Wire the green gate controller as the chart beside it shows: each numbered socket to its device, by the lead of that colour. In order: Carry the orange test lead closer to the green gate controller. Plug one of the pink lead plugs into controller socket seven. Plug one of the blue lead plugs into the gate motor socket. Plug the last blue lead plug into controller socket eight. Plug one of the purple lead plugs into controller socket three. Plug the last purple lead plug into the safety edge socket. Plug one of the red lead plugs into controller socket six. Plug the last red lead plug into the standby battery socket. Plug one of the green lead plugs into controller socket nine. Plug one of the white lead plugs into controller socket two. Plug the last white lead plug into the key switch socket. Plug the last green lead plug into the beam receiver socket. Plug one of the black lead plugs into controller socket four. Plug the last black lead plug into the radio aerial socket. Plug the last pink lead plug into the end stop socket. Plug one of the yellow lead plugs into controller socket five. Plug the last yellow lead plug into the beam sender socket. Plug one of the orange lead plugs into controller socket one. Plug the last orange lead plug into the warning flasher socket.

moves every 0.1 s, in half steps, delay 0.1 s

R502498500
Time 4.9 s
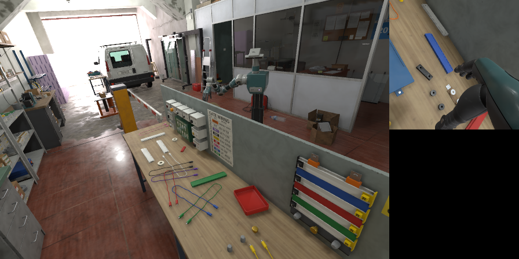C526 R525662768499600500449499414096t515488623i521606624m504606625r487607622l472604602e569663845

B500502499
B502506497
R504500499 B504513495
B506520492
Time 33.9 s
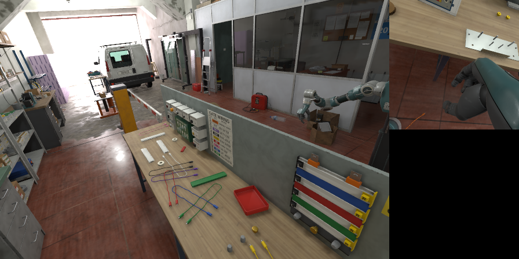C526 R715681612528594484406524478018t515524625i515571626m507544574r490540566l478539559e786670662

R502534500e500536500
R502542500e502544500
R504548499e504546499
R504550499e506546499
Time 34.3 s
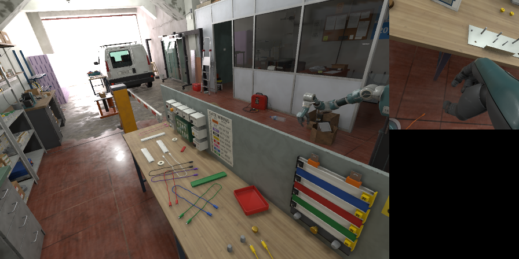C526 R715689611528594484406525478018t515524625i515571626m507544574r490540566l478539559e786678662

R504544499e504544499
R502538500e500540500
R502538500e500540500
R502538500e500540502
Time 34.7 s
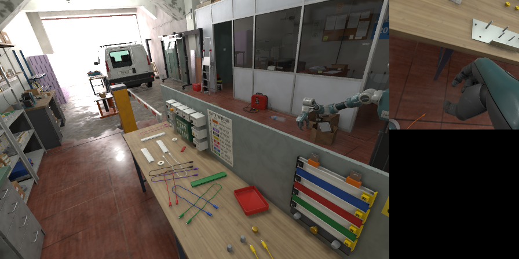C526 R715699611528594484406525478018t515524625i515571626m507544574r490540566l478539559e787687662

R502540500e500542500
R502538500e500542500
R504542497e502542500
R504540497e502540502
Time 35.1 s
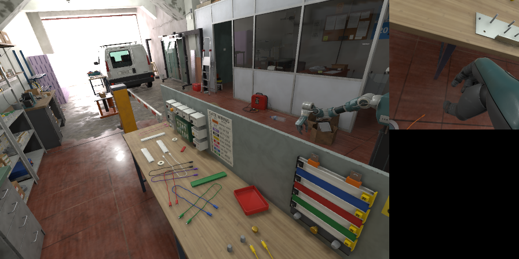C526 R715707612528594484406525478018t515524625i515571626m507544574r490540566l478539559e787695662

R504540499e500540500
R502536500e500542500
R502538500e500542500
R502538500e500540500
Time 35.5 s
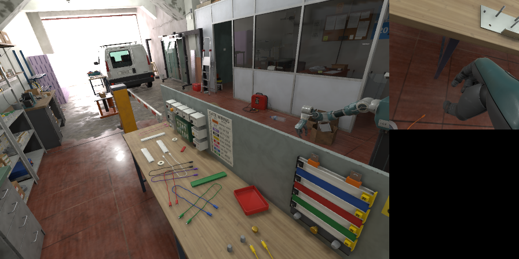C526 R715716611528594484406524478018t515524625i515571626m507544574r490540566l478539559e787704662

R502538500e500540500
R502540500e500542500
R504542499e502544500
R504540499e500542500
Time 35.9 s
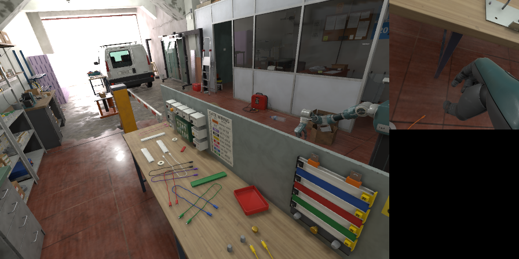C526 R715725611528594484406525478018t515524625i515571626m507544574r490540566l478539559e787713662

R502538498e500542500
R502540498e500542500
R502540500e500542502
R504542499e502544502
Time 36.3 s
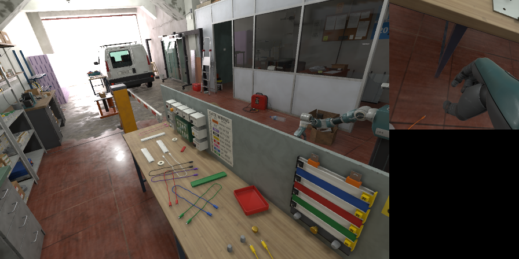C526 R715734611528594484406525478018t515524625i515571626m507544574r490540566l478539559e787721662

R502542500e500544500
R502544500e502546500
R502542500e500544500
R502538500e500542500
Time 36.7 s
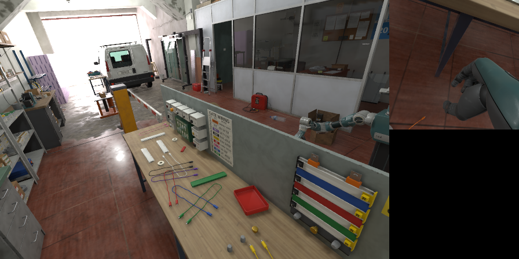C526 R715743611528594484406525478018t515524625i515571626m507544574r490540566l478539559e787731662

R502530500e498538500
R502524500e496532501
R502516498e498522500
Re498510500
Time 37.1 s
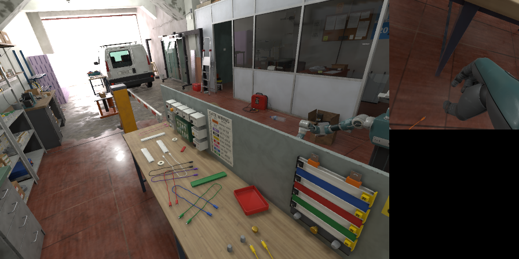C526 R715749612528594484406525478018t515524625i515571626m507544574r490540566l478539559e786738662

hold
R504500499
hold
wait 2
R502504500
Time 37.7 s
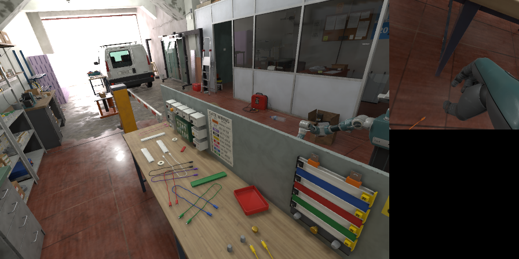C526 R715750611528594484406524478018t515524625i515571626m507544574r490540566l478539559e786740662

R502512500e502512500
R502522500e500524500
R502530500e500534500
R502536500e500540500
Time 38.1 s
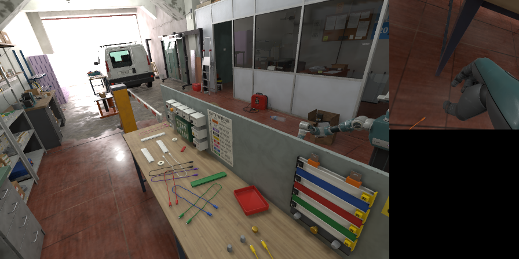C526 R715753611528594484406525478018t515524625i515571626m507544574r490540566l478539559e786742662

R502544500e502544500
R502554500e506548499
R502550500e504546499
R502546500e502546500
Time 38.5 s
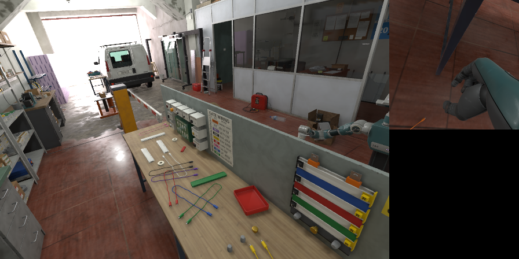C526 R715763611529594484406525478018t515524625i515571626m507544574r490540566l478539559e786751662

R502540500e500544500
R502542498e500544500
R502542498e500544500
R502540500e500544500
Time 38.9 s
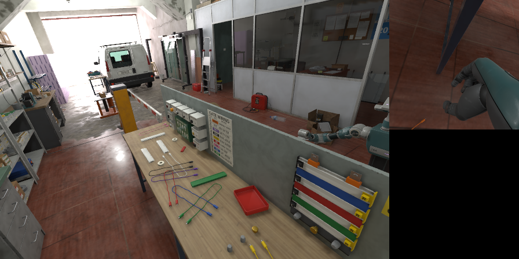C526 R715773611528594484406525478018t515524625i515571626m507544574r490540566l478539559e787760662

R502540500e502544500
R502540500e502542500
R502540500e502542500
R502538500e500540500
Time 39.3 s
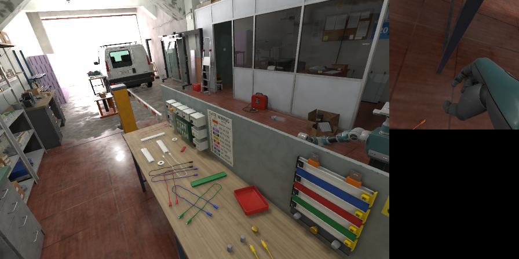C526 R715781611528594484406524478018t515524625i515571626m507544574r490540566l478539559e787769662

R502538500e500540500
R502536500e500540500
R502540500e502542500
R502538500e500542500
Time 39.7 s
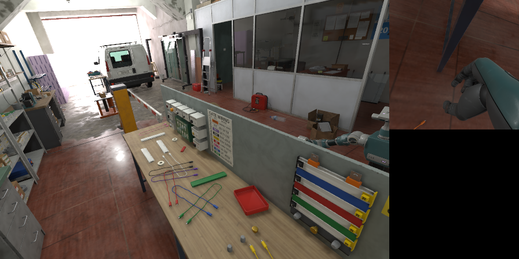C526 R715790611528594484406525478018t515524625i515571626m507544574r490540566l478539559e787778662

R502540500e500542500
R502540500e500542500
R502540500e500542500
R502540500e500542500
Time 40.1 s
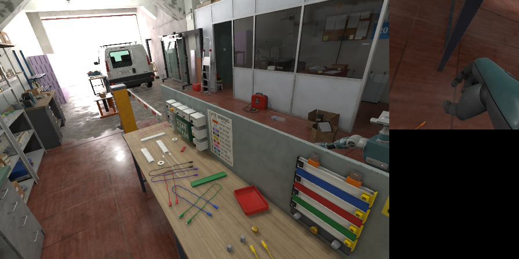C526 R715799611528594484406525478018t515524625i515571626m507544574r490540566l478539559e787786662

R502540498e500542500
R502540498e500542500
R502540500e500544500
R500540500e500544500
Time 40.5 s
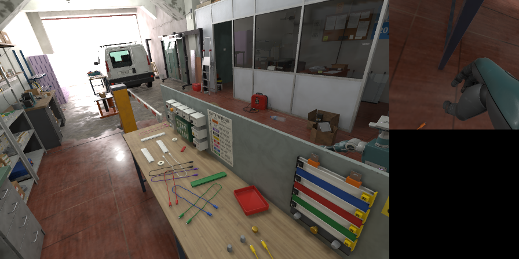C526 R716807611528594484406525478018t515524625i515571626m507544574r490540566l478539559e787795662

R500536500e498540500
R502526500e496534501
R502516500e498524500
hold
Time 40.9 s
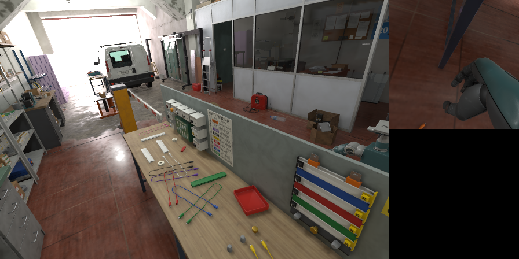C526 R715814611528594484406525478018t515524625i515571626m507544574r490540566l478539559e786803662

hold
hold
hold
hold
R506512497502512502500
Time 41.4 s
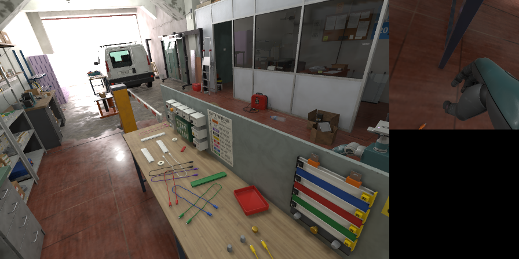C526 R715815611528594484406524478018t515524625i515571626m507544574r490540566l478539559e786804662

R511526496507524503500
R515542495511538504500
R519552495513548506500
R524564496513552506500
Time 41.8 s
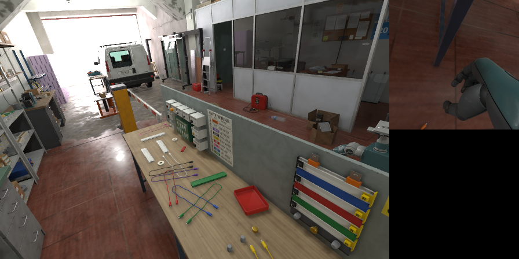C526 R717820611524596483403524494018t515524625i515571626m507544574r490540566l478539559e789807662

R526570497513552504500
R528578499513554504500
R531584503511554504500
R534592506511554504500
